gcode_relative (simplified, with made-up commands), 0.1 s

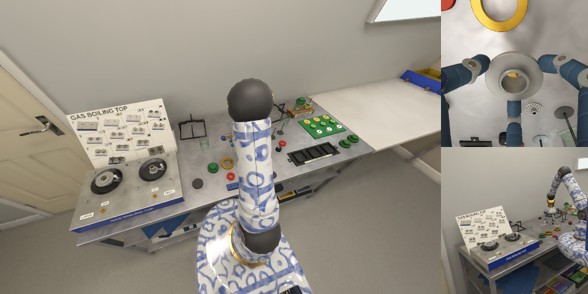R 476 -125 957, 0 0 -100, 88 -47 0, 57, tips 0 -37 147, 31 18 146, -32 18 146. Base. Camera 13 128 1595, 61 -19 -77, -31 -95 0

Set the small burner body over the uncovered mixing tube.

G91 G1 X0.0 Y0.0 Z0.0 A0.0 B0.0 C0.0 S42.4
M100 (base) 0.0 23.2 0.0
